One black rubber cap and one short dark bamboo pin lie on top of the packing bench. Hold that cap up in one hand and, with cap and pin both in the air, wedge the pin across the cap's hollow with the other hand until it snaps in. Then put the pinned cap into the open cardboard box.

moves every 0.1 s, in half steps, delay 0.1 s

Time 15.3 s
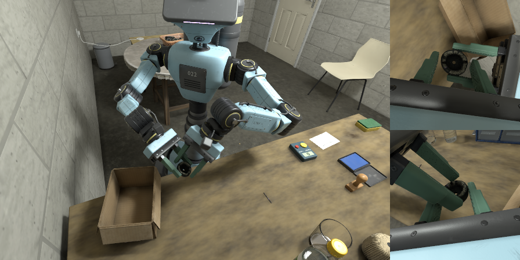C541 R495629345570550448440500420045e429623439 L495627344448581474424470557056e584611392

R500500500 L509484505506500498500
L519468505
L538456497
R505500502500498500500 L561460490499494498500
R510500504496494502500 L584484489498482494500
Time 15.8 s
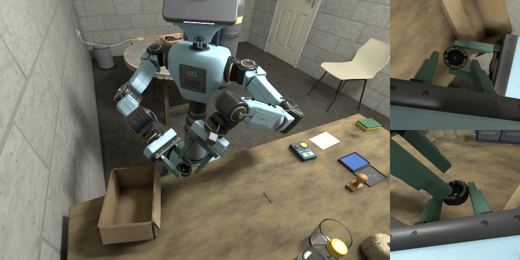C541 R495629345570550448440500420045e429623439 L499621345448582476424469557056e586608392

R518502506492490506500 L596506492494470492497
R524502510488486507500 L604520494493462488500
R526500511488484507500 L606526495495458487500
R526500511488484507500 L606528495495458487497
R526502511488486507500 L606526495493458488493
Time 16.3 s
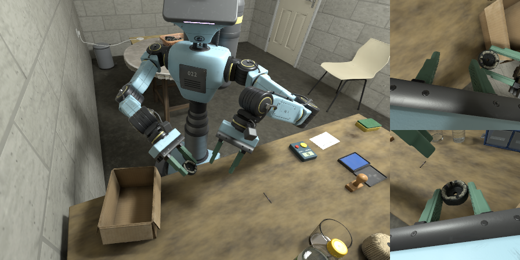C541 R500630347572549452449491414045e431624438 L525622342465584459408478534053e603607399

R524502510487486505500 L605526497493458488500
R520502507489488505500 L605526497495458487496
R516500506493490503500 L605526497495458487500
R513500505495492504500 L601532499493458488500
R512500504495494504500 L591548499493458488500
